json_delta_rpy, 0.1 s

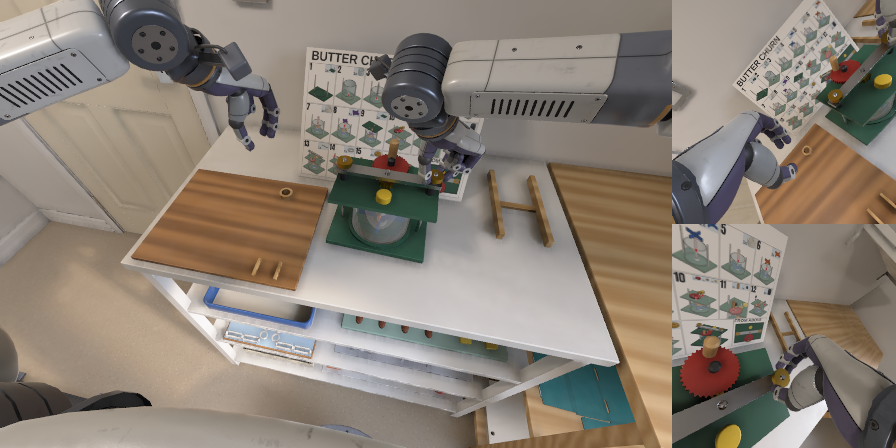R 557 -75 178, 0 0 -100, 63 -78 0, 21, tips 15 28 124, 24 64 125, 6 65 125, -10 43 56, -22 41 51. L 532 241 231, 0 0 -100, -95 32 0, 30, tips 15 -24 124, 24 -69 125, 6 -70 126, -10 -40 66, -21 -39 59. Base. Head 12 51. Camera 125 16 532, 62 13 -77, 21 -98 0

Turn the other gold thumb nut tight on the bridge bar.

{"right": {"position": {"x": 0.4, "y": 0.4, "z": 0.6}, "rotation": {"roll": 0.0, "pitch": 0.0, "yaw": -1.5}, "grip": 0.08, "thumb": {"thumb_x": 0.2, "thumb_y": -7.1, "thumb_z": 2.8}, "index": {"index_x": 1.0, "index_y": 3.8, "index_z": 0.9}, "middle": {"middle_x": 0.0, "middle_y": 5.0, "middle_z": 2.0}}}
